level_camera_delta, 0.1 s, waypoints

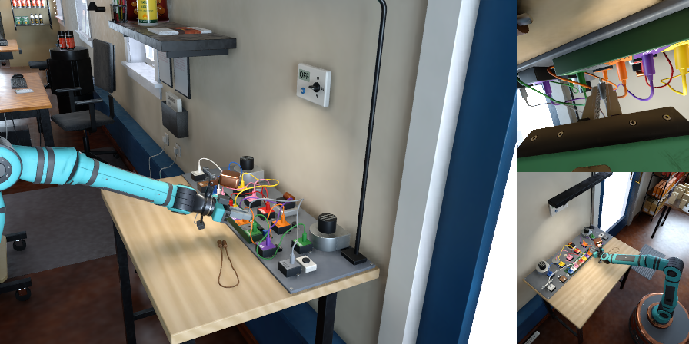R -26 720 1376, 92 34 20, -21 0 98, 12. Camera 802, 1 38 93, 100 -2 0

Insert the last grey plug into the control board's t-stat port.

R500518500500500501488
